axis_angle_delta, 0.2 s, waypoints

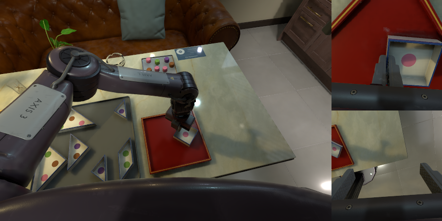R 457 -438 484, 1 0 -100, 0 -100 0, 110. L 426 -68 36, 0 0 -100, -55 -83 0, 2. Base. Camera 124 -4 695, 51 -1 -86, -2 -100 0

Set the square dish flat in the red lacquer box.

right position: 0.0 0.0 0.0
left position: -0.1 -0.2 -0.2; rotation: -0.63 0.71 -0.33 0.1; gripper: 0.0
base: 0.0 0.0 0.0
